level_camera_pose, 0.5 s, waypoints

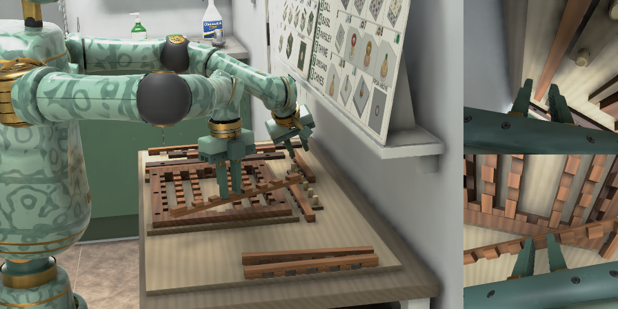R -31 519 1519, 2 100 0, 83 -1 56, 20. L 141 546 1898, 24 82 52, -93 34 -11, 27. Base. Camera 606, -2 28 96, 100 5 0
R492630630502600500583499556020 L535637724524582552407534489027 B500500500

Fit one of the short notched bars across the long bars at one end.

R487630649501600502541498591000
